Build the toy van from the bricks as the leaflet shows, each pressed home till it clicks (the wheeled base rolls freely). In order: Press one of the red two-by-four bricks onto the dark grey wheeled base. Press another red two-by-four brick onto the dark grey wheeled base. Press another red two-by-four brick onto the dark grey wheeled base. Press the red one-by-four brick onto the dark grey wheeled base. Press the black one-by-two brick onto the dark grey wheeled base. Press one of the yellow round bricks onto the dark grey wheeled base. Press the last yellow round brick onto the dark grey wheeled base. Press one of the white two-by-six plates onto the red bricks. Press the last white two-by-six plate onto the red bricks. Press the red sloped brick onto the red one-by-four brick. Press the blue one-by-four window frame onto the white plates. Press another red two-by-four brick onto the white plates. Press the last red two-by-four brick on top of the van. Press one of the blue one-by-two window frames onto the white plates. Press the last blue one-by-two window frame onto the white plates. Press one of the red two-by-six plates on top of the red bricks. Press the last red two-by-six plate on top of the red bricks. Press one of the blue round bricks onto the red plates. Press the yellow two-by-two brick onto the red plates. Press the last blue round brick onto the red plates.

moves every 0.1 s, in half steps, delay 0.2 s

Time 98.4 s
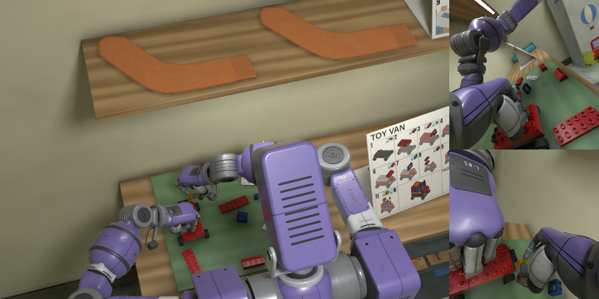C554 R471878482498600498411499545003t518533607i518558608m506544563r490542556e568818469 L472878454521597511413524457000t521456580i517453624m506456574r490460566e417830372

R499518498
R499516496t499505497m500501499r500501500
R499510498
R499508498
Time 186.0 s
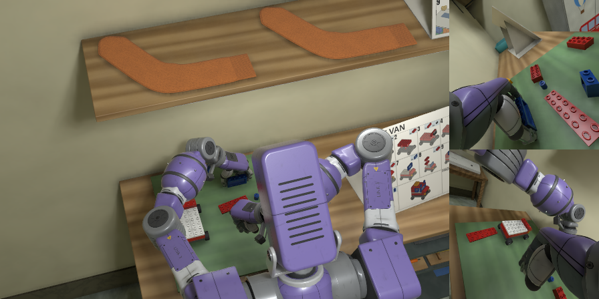C554 R509869448499600500422499563000t521544581i517548625m507543575r490540566e593803470 L506890504502600501404502473039t515492625i515418625m506456572r490460563e457837432

Li501515498m500500497
R496500501 L498498499m500500497r500500497
R481502501503504503500 L497478497t501484499m500500497r500500497
R460502503505508505500 L490456491e476474495
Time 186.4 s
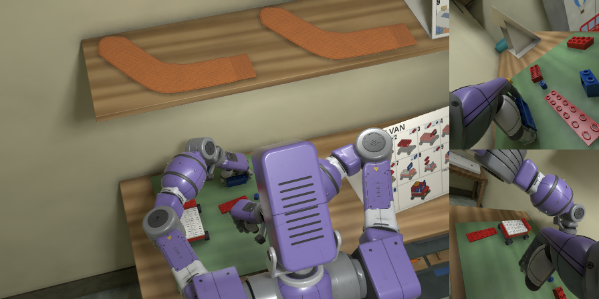C554 R509869449499600500422499563000t521544581i517548625m507543575r490540566e592803470 L506890504502600501404502473039t515492625i515418625m506456568r490460560e457837432

R436502505508514509500 L476438476m500500497r500499497
R421502507511518512500e413514498 L457434463
R411502506515520513500e402514493 L441436450498500499500m500500497
R409502507515520513500e402516487 L434446440m500499498r500499499
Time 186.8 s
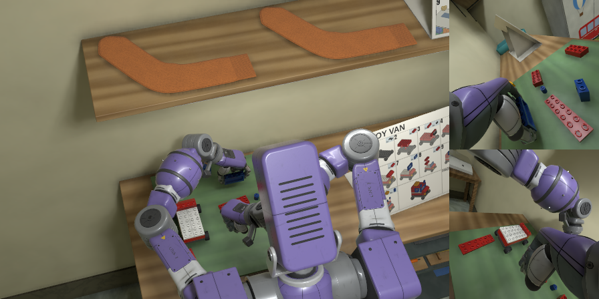C554 R497869450494600505428492569000t521544581i517548625m507543575r490540566e580806471 L502879500502600501404502473039t515492625i515418625m506456565r490459557e449832428

R413506506513518512500e406520479 L431458437496500499500
R419510506513516512500e415522476 L427464434
R439516503510512509500e437524480 L426472433
R462522504507506504500e464536488 L426482431496500499500
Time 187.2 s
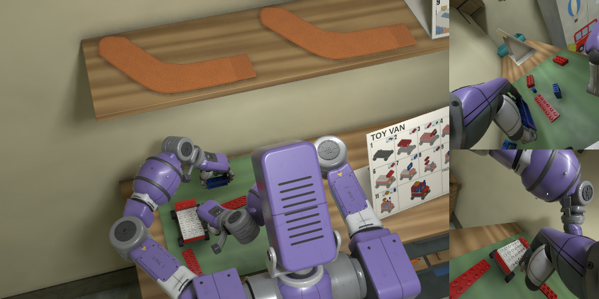C554 R477870452487598517440478577000t521544581i517548625m507543575r490540566e560809467 L485869485502600500404502473040t515492625i515418625m506455563r490458556e435828416

R482524503e488540497 L427494434
R495522503e500534500 L430500438
R500518500e504526501 L449516452
R502512501e504514501 L469524470
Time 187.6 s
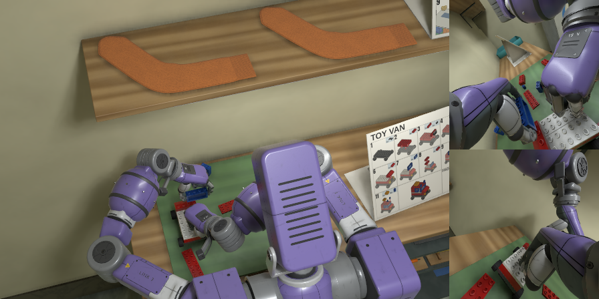C554 R473875452486597519442476578000t521544581i517548625m507543575r490540566e556816465 L472867473503600499404502473040t515492625i515418625m506455563r490458556e425827401

R502506501e500504500 L485520487
L495510496
hold
hold
